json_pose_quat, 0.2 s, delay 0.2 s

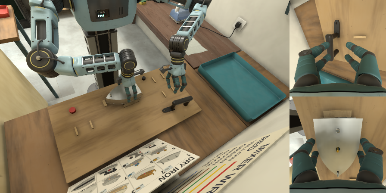R 404 -41 868, -1 1 -100, 100 0 -1, 108, tips 19 -62 131, 19 62 131, -19 62 131, -19 -62 132. L 534 171 933, 43 -6 -90, -89 12 -44, 38, tips 19 27 131, 19 -27 131, -19 -27 131, -19 27 131. Base. Camera 803 -249 1507, -42 36 -83, 49 86 13
{"right": {"position": [0.404, -0.041, 0.868], "rotation": [0.004, -0.706, -0.708, -0.001], "gripper": 0.108, "thumb": [0.019, -0.062, 0.131], "index": [0.019, 0.062, 0.131], "middle": [-0.019, 0.062, 0.131], "ring": [-0.019, -0.062, 0.132]}, "left": {"position": [0.534, 0.171, 0.933], "rotation": [0.147, -0.640, 0.735, -0.170], "gripper": 0.038, "thumb": [0.019, 0.027, 0.131], "index": [0.019, -0.027, 0.131], "middle": [-0.019, -0.027, 0.131], "ring": [-0.019, 0.027, 0.131]}, "base": [0.000, 0.000, 0.000]}

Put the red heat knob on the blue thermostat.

{"right": {"position": [0.399, -0.109, 0.895], "rotation": [-0.069, -0.660, -0.742, -0.100], "gripper": 0.079, "thumb": [0.019, -0.046, 0.131], "index": [0.019, 0.047, 0.132], "middle": [-0.019, 0.046, 0.131], "ring": [-0.019, -0.048, 0.132]}, "left": {"position": [0.534, 0.172, 0.933], "middle": [-0.019, -0.026, 0.131]}}
